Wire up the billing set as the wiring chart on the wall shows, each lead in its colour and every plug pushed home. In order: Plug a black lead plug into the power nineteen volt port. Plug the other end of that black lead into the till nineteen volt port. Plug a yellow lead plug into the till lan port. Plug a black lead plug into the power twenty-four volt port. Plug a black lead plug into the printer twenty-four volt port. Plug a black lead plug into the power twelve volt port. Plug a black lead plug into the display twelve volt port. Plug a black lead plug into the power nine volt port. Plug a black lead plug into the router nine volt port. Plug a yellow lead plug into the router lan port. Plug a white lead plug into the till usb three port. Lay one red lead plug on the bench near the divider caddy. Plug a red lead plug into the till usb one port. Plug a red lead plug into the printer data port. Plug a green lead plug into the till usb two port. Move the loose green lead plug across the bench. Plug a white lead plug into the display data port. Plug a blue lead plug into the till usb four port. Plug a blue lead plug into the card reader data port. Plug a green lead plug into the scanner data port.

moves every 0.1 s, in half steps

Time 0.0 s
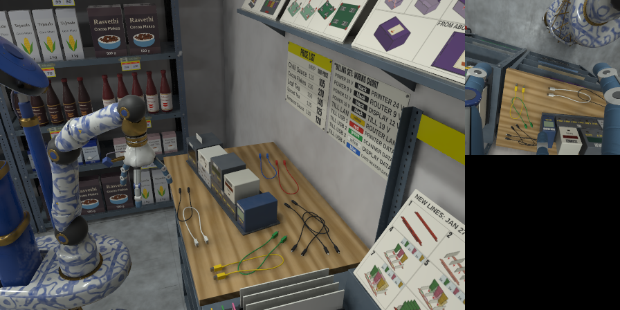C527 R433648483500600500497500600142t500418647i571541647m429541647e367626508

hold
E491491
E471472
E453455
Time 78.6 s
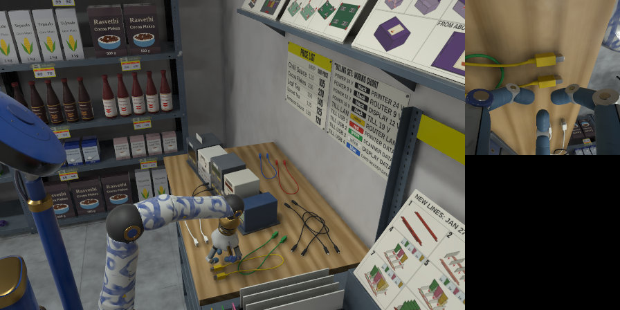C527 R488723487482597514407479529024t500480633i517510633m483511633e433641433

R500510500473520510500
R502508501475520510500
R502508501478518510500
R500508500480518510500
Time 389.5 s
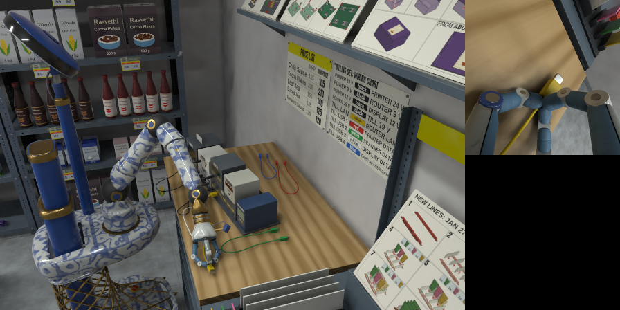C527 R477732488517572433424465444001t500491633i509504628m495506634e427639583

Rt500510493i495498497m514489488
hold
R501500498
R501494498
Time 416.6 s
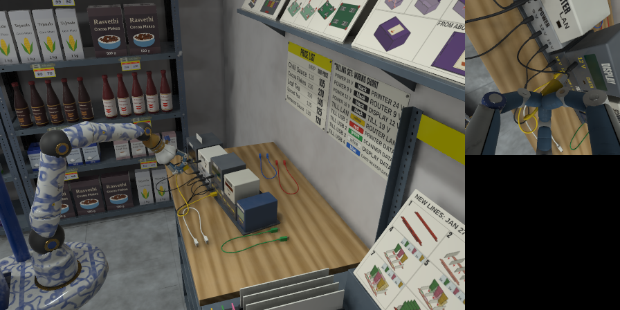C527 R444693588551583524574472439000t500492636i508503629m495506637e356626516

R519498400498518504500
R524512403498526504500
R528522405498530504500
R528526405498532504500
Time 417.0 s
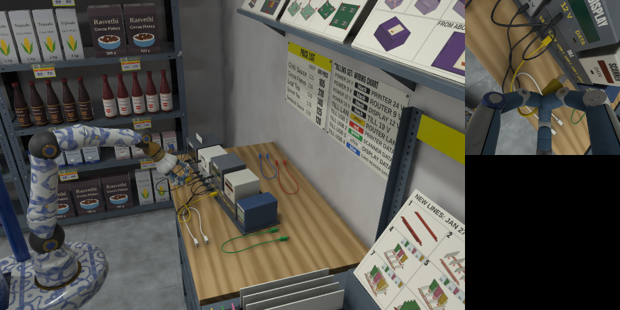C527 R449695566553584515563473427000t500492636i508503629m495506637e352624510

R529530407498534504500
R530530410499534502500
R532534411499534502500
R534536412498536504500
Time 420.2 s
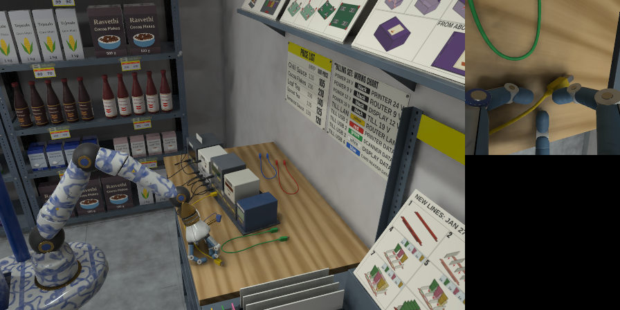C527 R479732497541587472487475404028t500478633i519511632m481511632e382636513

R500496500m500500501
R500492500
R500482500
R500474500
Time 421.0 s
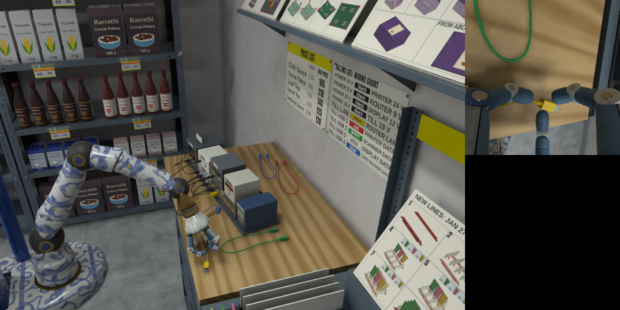C527 R478723497541587472488475404027t500478633i519511632m481511633e379634512

hold
hold
R467486482
R432472465
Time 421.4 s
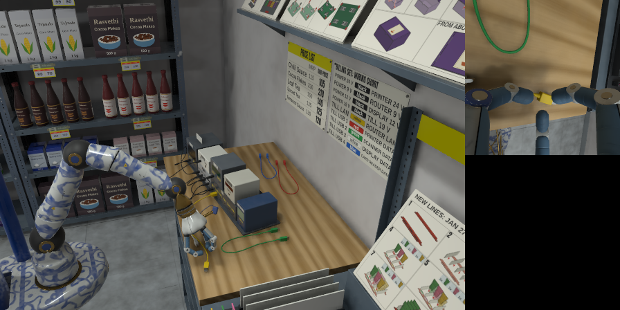C527 R474721495541587472487475404027t500478633i519511632m481511633e376632511

R417470460
R417482460
R418498458
R416512457
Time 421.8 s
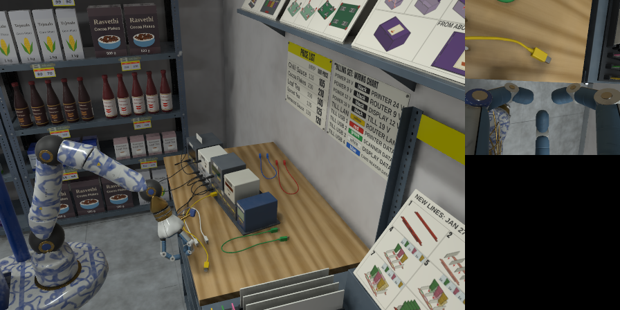C527 R455718486542587473488475404027t500478633i519511632m481511633e359625505

R418524458
R424528464
R455518478
R486506493
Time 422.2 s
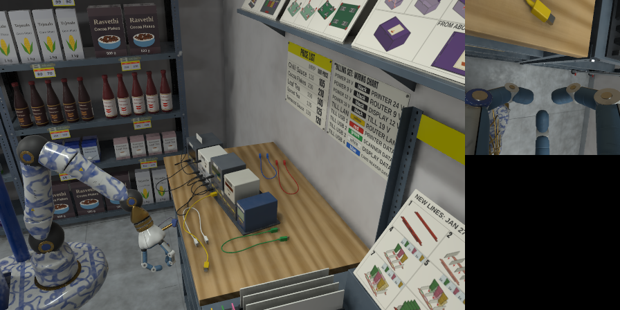C527 R443723480542587473488475404027t500478633i519511632m481511633e349623500

hold
R500500500
hold
B499506500
B498516500
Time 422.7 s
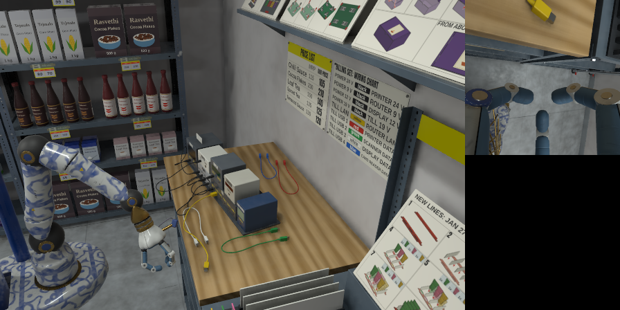C527 R443723480541587472488475404027t500478633i519511632m481511633e349623501

B498527500
B497535500
B496541500
B496543500
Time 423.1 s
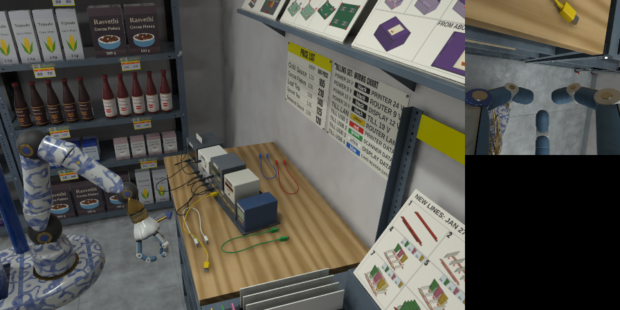C527 R436723491541587472488475404027t500478633i519511632m481511633e341623513

B496543500
B496539501
B497533501
B498524500
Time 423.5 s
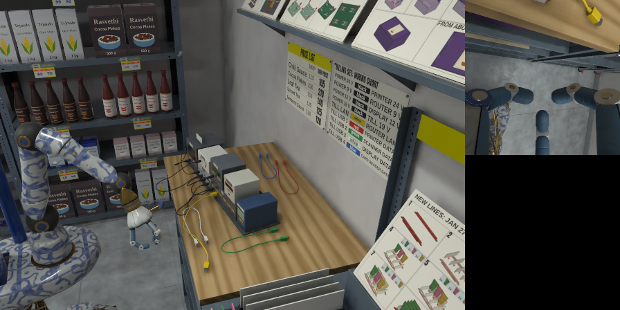C527 R426723508541587472488475404027t500478633i519511632m481511633e332623528

B499513500
hold
hold
hold
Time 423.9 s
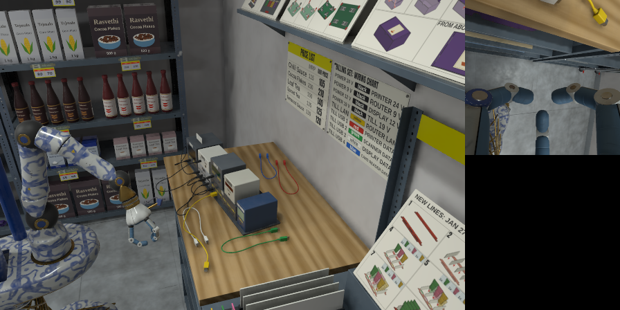C527 R424723511541587472488475404027t500478633i519511632m481511633e331623531

R503498499500502500500
R524490492501516503500
R545482484503530504500
R555478482505536504500
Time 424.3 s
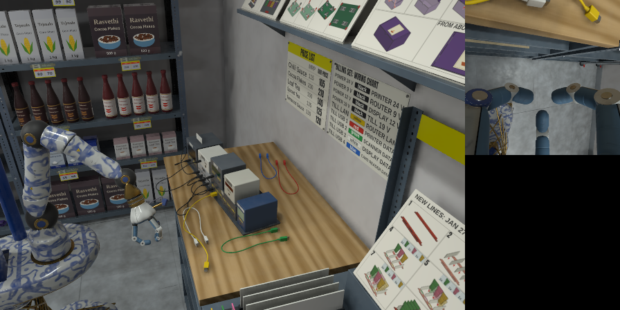C527 R428722509538588470480476405027t500478633i519511632m481511633e337624533

R556476480505536504500
R554478480505536504500
R556482480504536502500
R556488480504536502500
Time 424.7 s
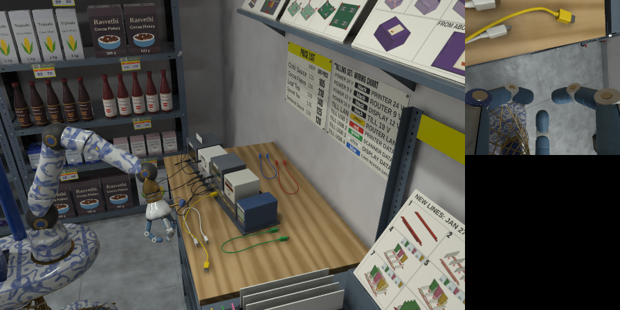C527 R441716504524590464452478415027t500478633i519511632m481511633e351629537

R556494480505536503500
R556502480505536503500
R554508480504536500500
R555514478504536500500
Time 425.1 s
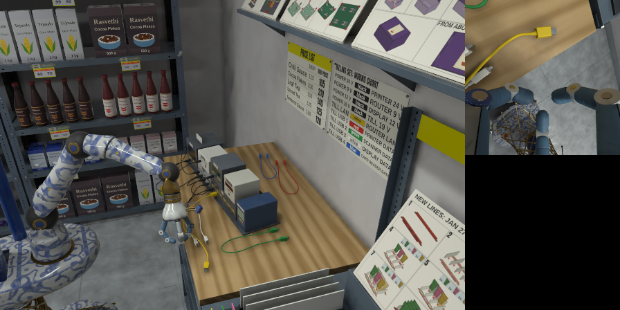C527 R453717500511592463430480431027t500478633i519511632m481511633e369639538

R555516478504536500500
R552516479504534500500
R546514482504530500500
R537512487503524499500
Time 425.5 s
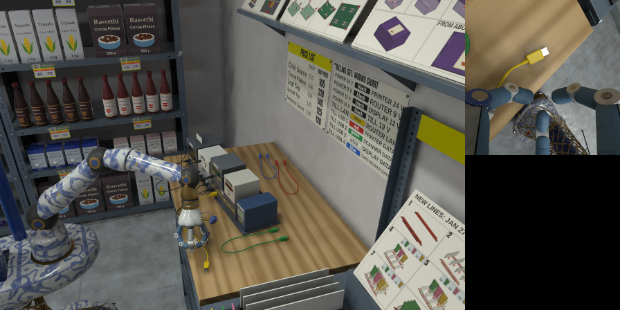C527 R464720495500594465415482451027t500478633i519511632m481511633e385654535

R528510489503516499500
R514506494501508498500
R505502498501502498500
R501498503
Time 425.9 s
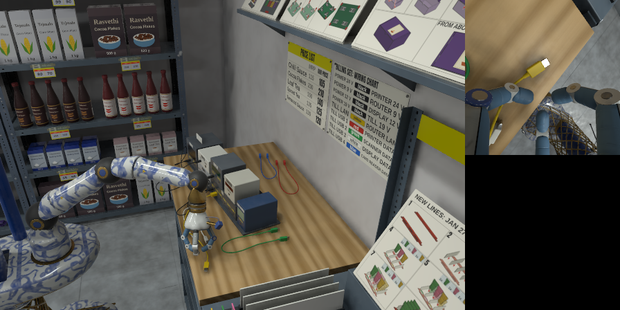C527 R468722494498594466411483458027t500478633i519511632m481511633e390660533

hold
hold
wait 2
R499498502
hold
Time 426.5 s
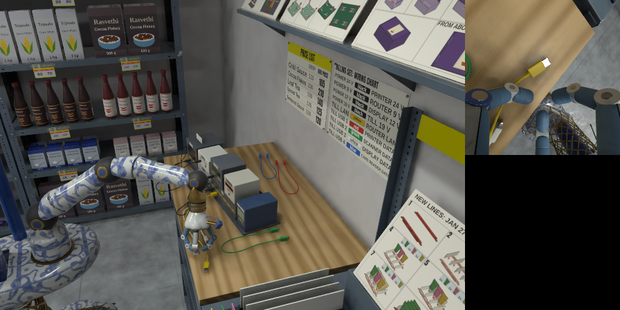C527 R468721494498594466411483457027t500478633i519511632m481511633e389660533

hold
hold
R508508497488500501500m501500499
R518514495477500502500t500503499i497498499m504498498
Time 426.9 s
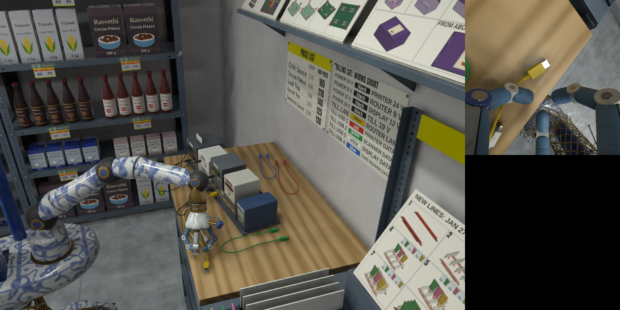C527 R469722493498592460411480458027t500479633i519511632m482511633e390661534

R521518497473500500500t500502500i498499500m502499500
R520516496476500499500t500501500m501499500
R517512497478500500500t500502499i496498498m503498498
R517512497479500501500t500499500i499500500m501500500
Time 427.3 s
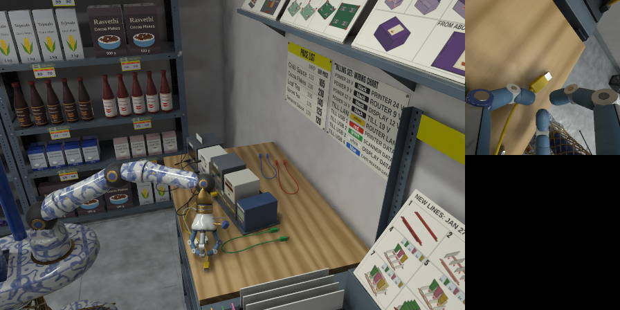C527 R473725492497584445411472463020t500481632i516509631m485509631e394668538

R512512497482500500500t500502499i497499499m503498499
R510516498485500499500t500501501i500500502m499500502
R507520499491500500500t500501500i499499500m501499500
R505524498496500500500t500500501i501500501m499501501
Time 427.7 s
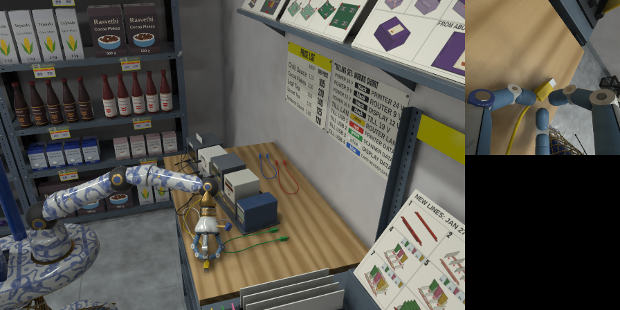C527 R475729492497578438411469465019t500482632i515509632m485508632e396674541

R501522498
R500516500
R500508500
hold
hold
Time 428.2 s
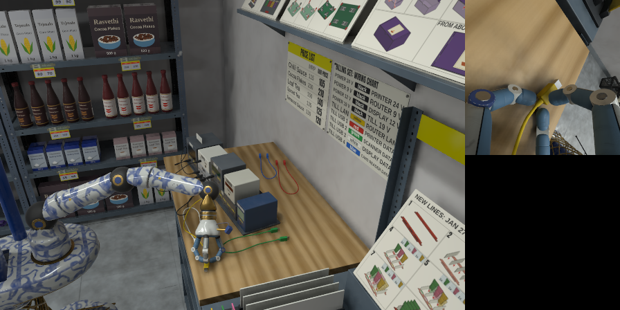C527 R475732491497578437411469465019t500482632i515509632m485509632e397675542

R499500502490500502500t500505500i496498500m504497500
R499498502481500502500
R500500504486500502500t500505500i496498500m504497500
Rt500504500i496498500m504497500
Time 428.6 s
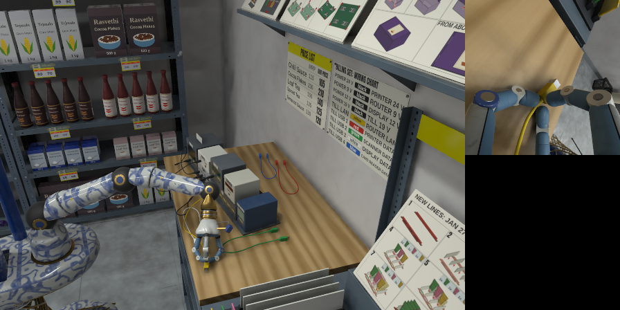C527 R475732492497572431412466468011t500487632i512507633m489507633e397677544

R499502502t500504500i496498500m504498500
Rt500504500i496497500m504498500
Rt500500499i499500500m501500500
Rt500502498i497498497m503498497
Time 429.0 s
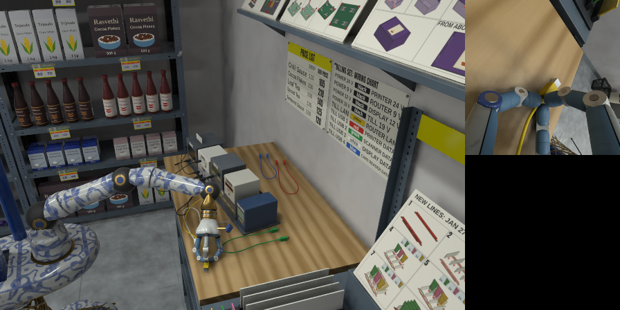C527 R475732492496572431412465468006t500489633i510506633m491506634e397677545

Rt500504496i494497495m506496494
Rt500505496i493496494m508495493
Ri494497497m507495494
Rt500505497i496498498m507495495
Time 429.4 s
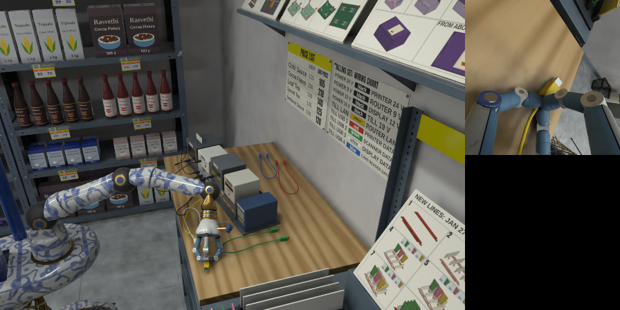C527 R475732492496572431412465468001t500490632i505503630m492506632e397678545

Rt500506497i495497497m508494494
hold
Rm509494493
Rt500507496i495497496
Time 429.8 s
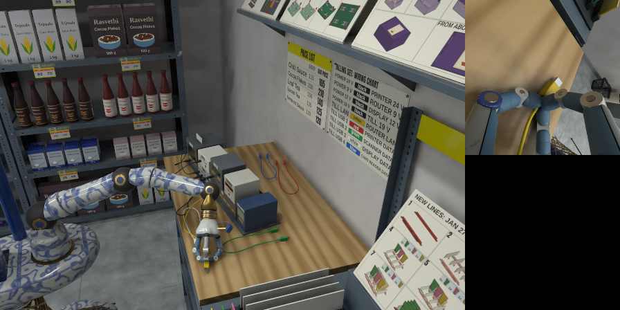C527 R475732492496572431412465468001t500490632i505503630m492506633e397677545

hold
hold
R500494500500496500500
R500486500498490499500
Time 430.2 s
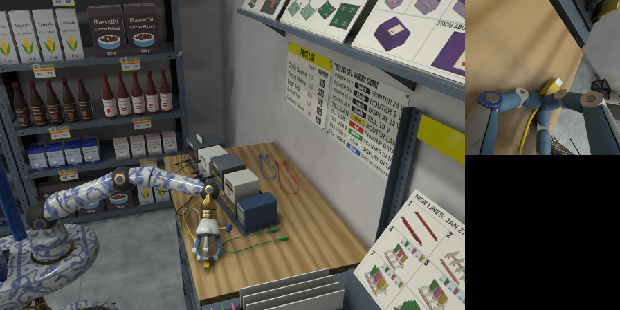C527 R475731492497572431412465467001t500491632i505503630m492506633e397677545

R497480501498486499500
R498474499497482501500
R498466499496476500500
R496460498496474498500
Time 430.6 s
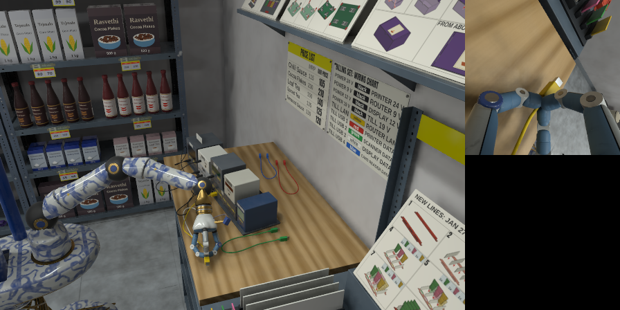C527 R475725492509570429419464454001t500491632i505503630m492506633e392667549

R494452499498470499500i494496495m510493492
R493442497498466499500i494497496m509493493
R491434496500464500500m510493492
R489430495500462500500t500508494i493495494m511492491
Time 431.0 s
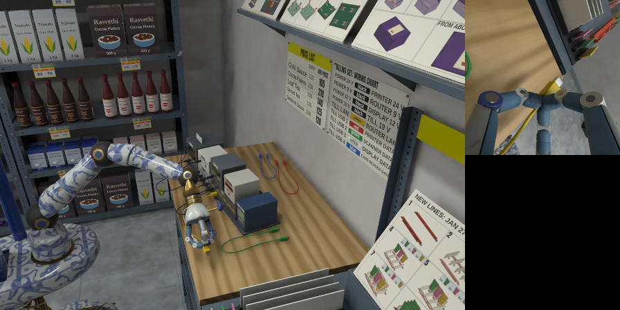C527 R474712491527570434433464435001t500491632i505503630m492506633e381652550

R487428494500464500500t500509494i491495494m512491490
R488430497500464500500i491494493m513491489
R488432507500464500500e438444463
R484438523502466501500t500510493e438450468
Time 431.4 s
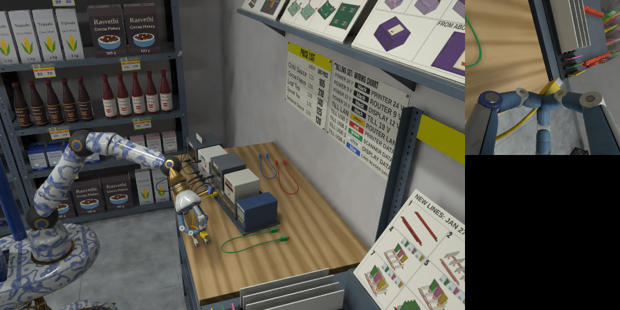C527 R472697493545569444454464419001t500491633i505503630m492506633e367639544

R482458556502476501500
R480482588502484501500
R480494601501490503500t500509494i492495494m512491490
R480496601501492503500t500508494m511492491
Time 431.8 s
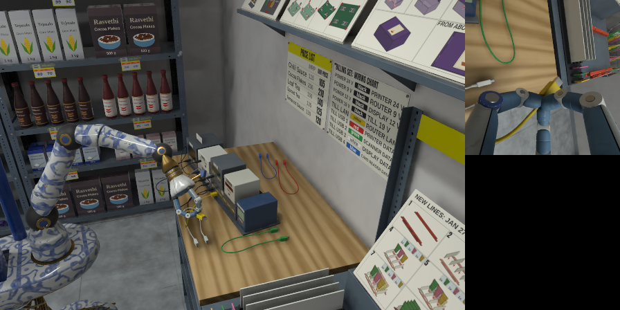C527 R468692512551570450464464414001t500491633i505503631m492506633e357633546

R480498601502492501500t500509494m512491490
R480498601502488501500t500508494m511492491
R481500589501478503500t500508495i493496495
R483500576501468503500t500507495i494496495m510493492
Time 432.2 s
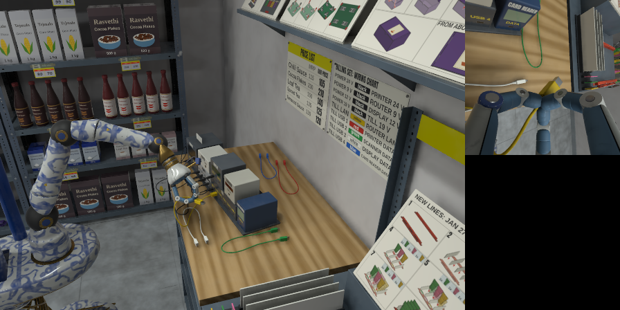C527 R464692533557571458477464409001t500491633i505503631m492506633e350630549

R485500564502464501500t500508494i493496494m511492491
R488498557502464501500t500509493i491495493m512491489
R489498555501464503500t500510493i490494492m513491489
R487500554501462503500
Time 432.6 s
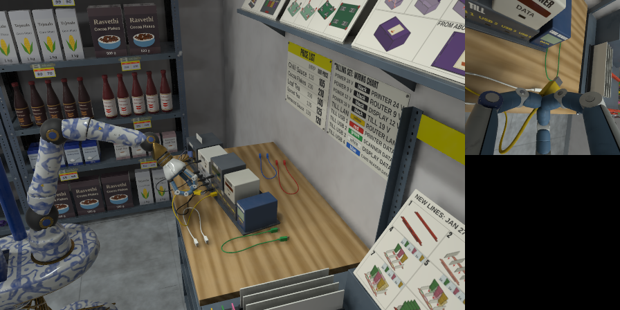C527 R462692545564571473500464407001t500491633i505503631m492506633e344627546

R486500560502462501500
R486498571502466501500
R483498585501474503500
R480498597501480503500t500508495i494496495m510493492
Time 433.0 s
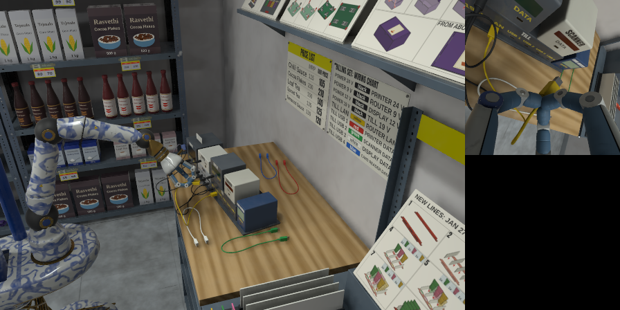C527 R458692564568572491525465410000t500491633i505503631m492506633e340626544

R480500601501486503500
R480502601502486501500
R483504590502478501500
R485510573502468501500
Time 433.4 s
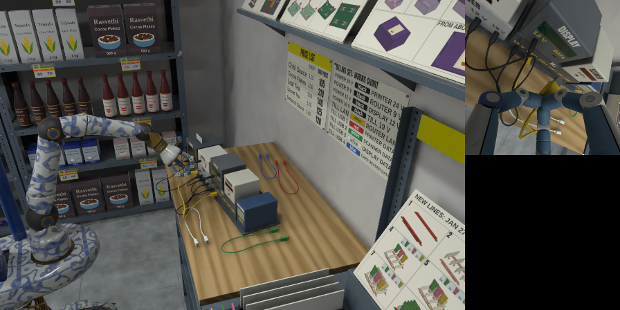C527 R454692585568573501538466414001t500491633i505503631m492506634e341627548

R489514559502464501500i493496494m511492491
R491514551500462500500t500509494i492495494m512491490
R493514548500462500500t500510493i490494493m513491489
R492514549502462501500i490494492m514490488
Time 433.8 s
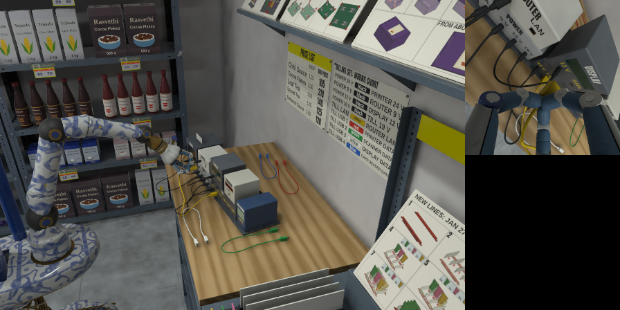C527 R452695596566573517558465426000t500491633i505503631m492506634e342627547

R490518562502468501500
R489524573500474500500t500511492
R496532569500484500500t500509493i491495493m512491489
R506536552t500510492i490494492m513491488
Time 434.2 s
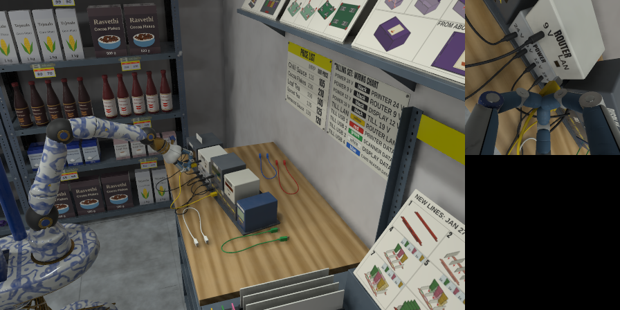C527 R450702612561574529571466439000t500491633i505503631m492506634e347629550

R516534532t500509493i491495493m512491489
R517532515t500508495i493496495m510492492
R511518505
hold
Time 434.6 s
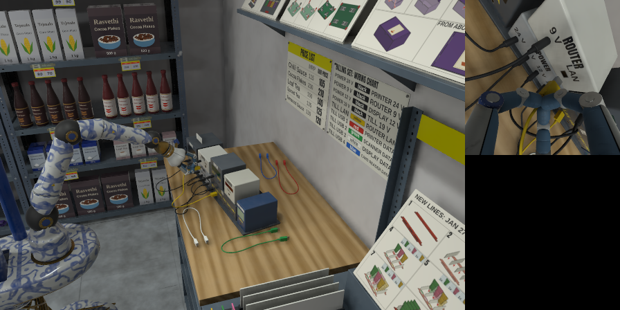C527 R453707615561573530571466438000t500491634i505503631m492506634e351632555

Rt500508494
Rm511492491
R503500499502502501500m510492492
R509500504508506506500t500507495i494496495m510493492
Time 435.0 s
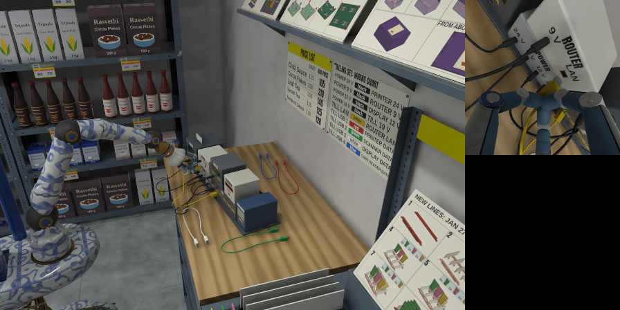C527 R454707615561573530570467437000t500491634i505503631m492506634e351632555

R518502509514512511500i494496496
R518502509i494497496m509493493
R511500505504502502500
R507498503i495497496
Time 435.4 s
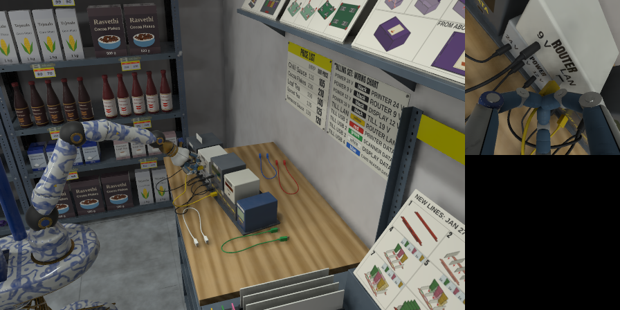C527 R457708617559574532569474432000t500491634i505503631m492506634e355634555

R507500503
R509500504
R509498504m508494493
Ri494497496m509493493
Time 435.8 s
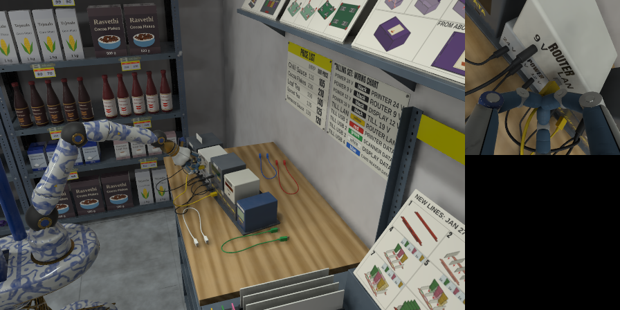C527 R458707618559574532569474432000t500491633i505503631m492506634e356635556

Rt500508495i493496495m510493492
R503500499t500508494i493496494m511492491
hold
Rt500510493i491495493m513491489
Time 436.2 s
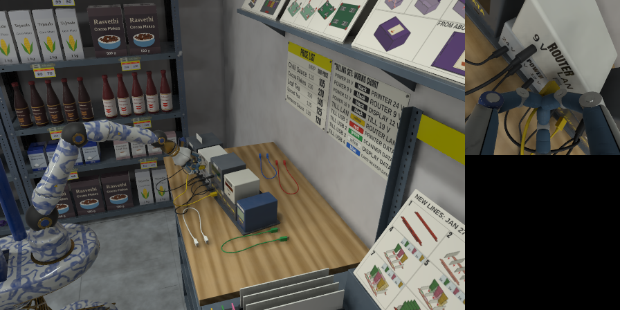C527 R458707618559574532569474432000t500491633i505503631m492506634e356635556

R507500503t500514489i486492487m518488483
R514500507i485491486m519488482
R517500506
R517500506
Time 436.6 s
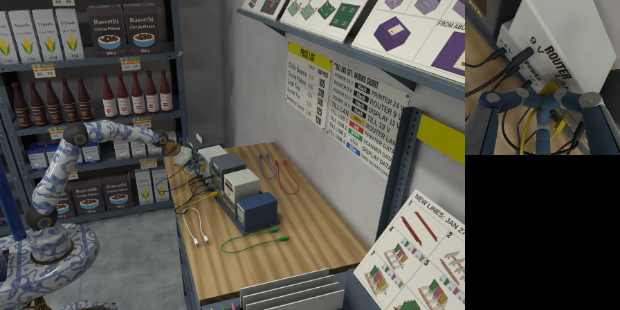C527 R460707619559574532569474432000t500491633i505503631m492506634e357636556

hold
hold
R504500502i486492487
R500500500t500509492i491495492m513491488
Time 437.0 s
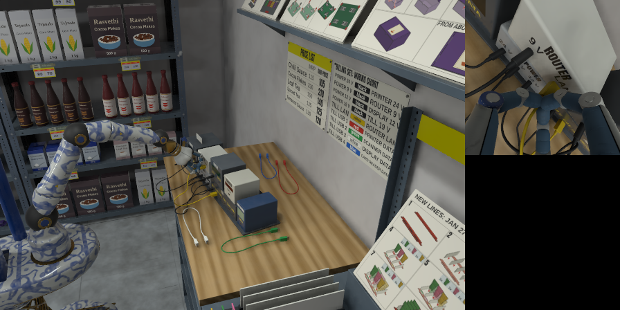C527 R460708619559574532569474432000t500491633i505503631m492506634e358636557

R499500497t500499497i502501498m502498495
R497500496t500492499i509505501m494503498
Rt500491500i511506502m492504499
Rt500492501i508505503m491504501
